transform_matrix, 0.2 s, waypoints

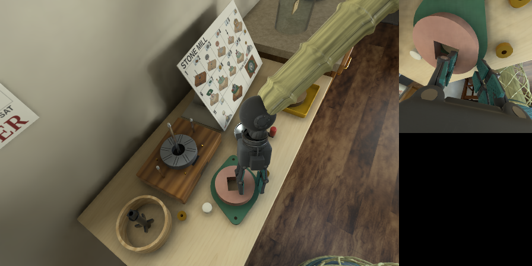R 605 -60 48, -19 36 -91, -79 -61 -8, 46. Camera 526 183 675, 41 -41 -82, -80 -58 -12
matrix: 0.588 -0.786 -0.189 0.605 -0.703 -0.613 0.361 -0.060 -0.400 -0.079 -0.913 0.048; gripper: 0.046

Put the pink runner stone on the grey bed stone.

matrix: 0.588 -0.786 -0.189 0.604 -0.703 -0.613 0.361 -0.059 -0.399 -0.079 -0.913 0.047; gripper: 0.026
